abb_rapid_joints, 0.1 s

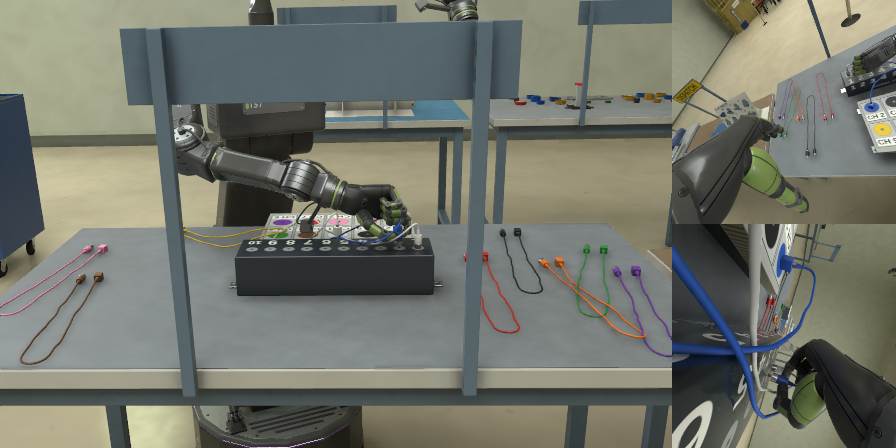R joints 64 11 -70 52 -67 23 52, 700 59 105, 86 27 -44, -28 96 4, 1, tips 18 35 106, 19 56 109, 7 45 63, -10 44 56, -22 42 50. L joints 101 83 -65 115 87 -91 31, 406 384 345, 0 0 -100, -100 0 0, 96, tips 15 12 123, 21 -106 124, 4 -106 125, -13 -107 122, -28 -104 102. Torso joints 456. Base. Camera 1792 -510 530, -88 35 -31, 38 93 -2
T_ROB_R: MoveAbsJ [64.3,10.8,-70.3,52.0,-66.5,23.3,52.4], vmax, fine, tool0;
T_ROB_R: g_MoveTo 1.0;
T_ROB_R: Set_thumb [17.9,34.7,106.2];
T_ROB_R: Set_index [18.6,56.1,108.7];
T_ROB_R: Set_middle [6.5,45.3,62.6];
T_ROB_R: Set_ring [-10.1,43.6,55.6];
T_ROB_R: Set_little [-21.9,41.8,50.4];
T_ROB_L: MoveAbsJ [100.9,83.2,-64.7,115.3,87.0,-90.7,31.5], vmax, fine, tool0;
T_ROB_L: g_MoveTo 96.0;
T_ROB_L: Set_thumb [15.1,12.0,123.1];
T_ROB_L: Set_index [21.1,-105.6,124.2];
T_ROB_L: Set_middle [4.0,-106.2,125.3];
T_ROB_L: Set_ring [-12.5,-106.9,121.5];
T_ROB_L: Set_little [-28.1,-104.4,102.2];
Set_torso [456.2];
Set_base [0.0,0.0,0.0];

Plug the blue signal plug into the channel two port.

T_ROB_R: MoveAbsJ [63.6,10.3,-69.2,50.7,-66.0,23.8,50.3], vmax, fine, tool0;
T_ROB_R: g_MoveTo 0.4;
T_ROB_R: Set_thumb [21.9,63.7,84.2];
T_ROB_R: Set_index [25.6,28.1,84.2];
T_ROB_R: Set_middle [6.6,45.3,62.2];
T_ROB_R: Set_ring [-10.2,43.7,55.4];
T_ROB_R: Set_little [-22.2,41.7,50.5];
T_ROB_L: MoveAbsJ [100.8,83.1,-64.8,115.2,86.9,-90.7,31.4], vmax, fine, tool0;
